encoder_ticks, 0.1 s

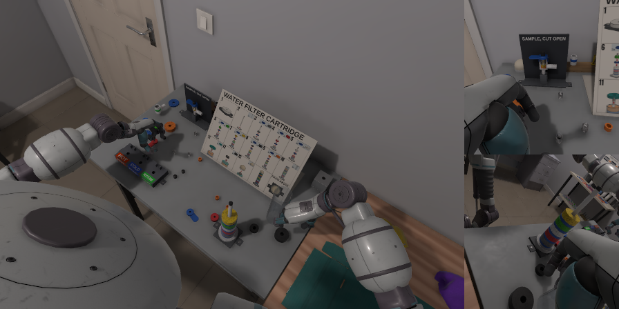R joints 41 57 -27 111 95 -84 -73, 524 -285 113, 6 1 -100, -28 96 0, 38, tips 22 18 143, 22 98 144, 9 54 93. L joints 43 58 -33 102 61 -45 40, 712 320 87, 3 -47 -88, -100 -7 0, 34, tips 23 -21 138, 24 -96 141, 9 -54 93. Torso joints 503. Base. Camera 69 -169 1063, 57 15 -81, 31 -95 4
2515,2701,1737,3315,3130,1089,1212,38,22,18,143,22,98,144,9,54,93,2532,2709,1671,3204,2744,1540,2504,34,23,-21,138,24,-96,141,9,-54,93,503,0,0,2048

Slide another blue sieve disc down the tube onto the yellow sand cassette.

2506,2677,1716,3279,3104,1097,1138,37,22,18,143,22,98,144,9,54,93,2535,2705,1679,3146,2724,1561,2526,34,23,-21,138,24,-95,140,9,-54,93,503,0,0,2048
